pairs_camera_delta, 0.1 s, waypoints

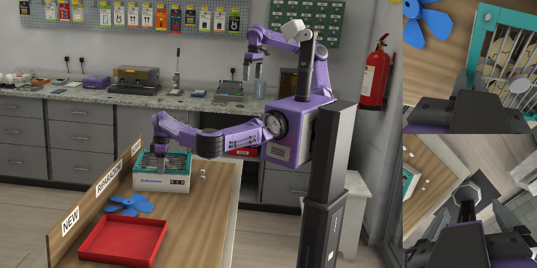R 251 -282 2012, -5 95 31, 66 -20 73, 94. L -170 149 1709, -5 95 30, 2 -30 95, 17. Base. Camera 787, 5 -95 -31

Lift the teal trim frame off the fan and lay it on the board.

R: position x=+0 y=+0 z=+0 rotation rx=+0.0 ry=+0.0 rz=+0.1 | L: position x=+1 y=-14 z=-4 rotation rx=+0.2 ry=-0.2 rz=-0.1 grip=-17
